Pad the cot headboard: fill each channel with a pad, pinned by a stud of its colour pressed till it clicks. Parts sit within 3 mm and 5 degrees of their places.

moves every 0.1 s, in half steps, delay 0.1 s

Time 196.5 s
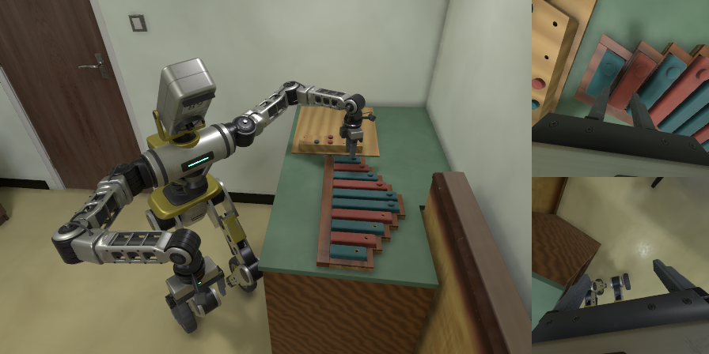C537 R444688376500600500420500439110e375642394 L567693551500600500515500401037e507641595

L462500606502498501500e423480540
L464500600e429486532
L468502593500498500500e437492526
L473508579e448496519
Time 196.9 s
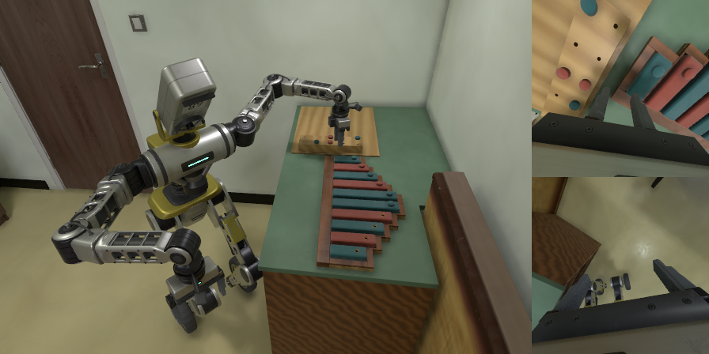C537 R444688376500600500420500439110e375642394 L559693573500600500516500401037e492638603

L477512562e464498512
L485516540e475502508
L492516522
L498510509
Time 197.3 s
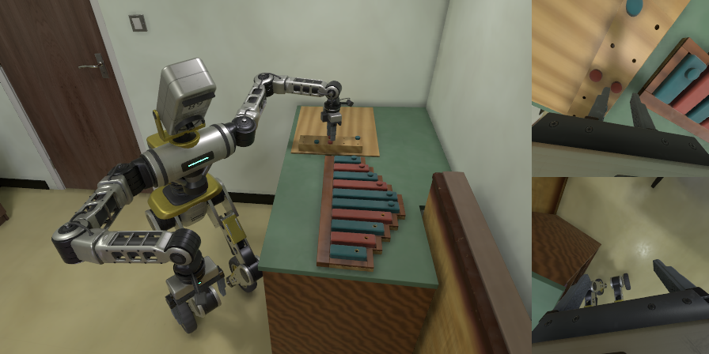C537 R444688376500600500420500439110e375643394 L555696584500600500516500401037e486638605

L500504503
hold
L500502500
hold
